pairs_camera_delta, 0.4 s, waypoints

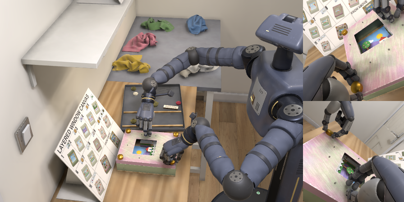R -15 145 1644, -4 94 35, -14 34 -93, 2, tips 15 39 123, 24 56 125, 6 56 126, -10 40 66, -21 39 60. L 87 247 1502, 2 81 58, 100 0 -3, 20, tips 16 -29 124, 24 -64 125, 6 -64 125, -10 -40 63, -21 -39 56. Base. Camera 1165, -2 -81 -59

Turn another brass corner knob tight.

R: position x=+0 y=+10 z=+10 rotation rx=+0.5 ry=+0.2 rz=-0.4 grip=+22 thumb thumb_x=-1 thumb_y=-21 thumb_z=+4 index index_x=+0 index_y=+0 index_z=+0 middle middle_x=+0 middle_y=+0 middle_z=+0 ring ring_x=+0 ring_y=+0 ring_z=+0 little little_x=+0 little_y=+0 little_z=+0 | L: position x=-2 y=+1 z=+0 rotation rx=+0.8 ry=+31.0 rz=+22.4 grip=-16 thumb thumb_x=-1 thumb_y=-8 thumb_z=-2 index index_x=-1 index_y=+5 index_z=-2 middle middle_x=+0 middle_y=+5 middle_z=-2 ring ring_x=+0 ring_y=+0 ring_z=-4 little little_x=+0 little_y=-1 little_z=-3 | base forward=+0 left=+0 turn_left=+0.0
